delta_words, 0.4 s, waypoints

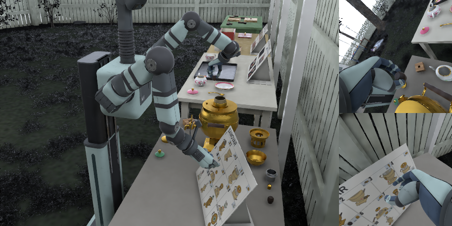R 172 680 980, 54 58 61, 51 35 -79, 20, tips 12 17 104, 13 62 105, 5 37 62, -8 33 56. L 247 551 1594, 0 100 1, 79 0 -61, 18, tips 13 -24 104, 19 -55 105, 6 -55 105, -8 -36 46. Base. Camera 1611, 0 44 90, 100 0 0

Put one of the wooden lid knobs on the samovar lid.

R right 1 away 1 tipnear 1 ccw 1 open 1t500500500i500500500m500500499r500500500 L left 35 down 20 near 35 ccw 15 close 16t502479492i499513496m499510496r500500500 B500500500
